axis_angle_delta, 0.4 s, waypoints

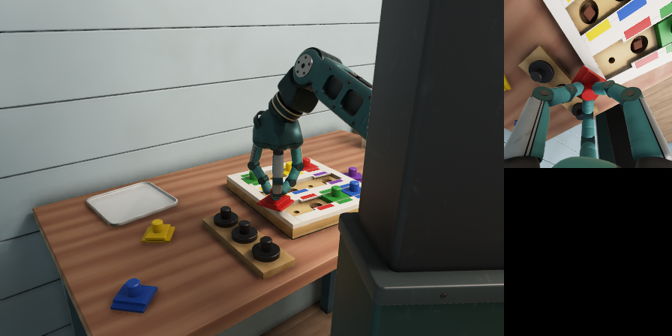R 290 141 92, 0 1 -100, -55 -84 -1, 16, tips 0 -16 151, 14 8 151, -14 8 151. Base. Camera -386 212 411, 93 -3 -37, -4 -100 0

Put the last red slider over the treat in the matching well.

position: 3.0 -4.5 -1.7; rotation: -0.02 -0.01 -1.00 23.0; gripper: 0.1; thumb: 0.0 1.4 -0.7; index: -1.8 -1.0 -1.1; middle: 1.7 -1.0 -1.0
base: 0.0 0.0 0.0
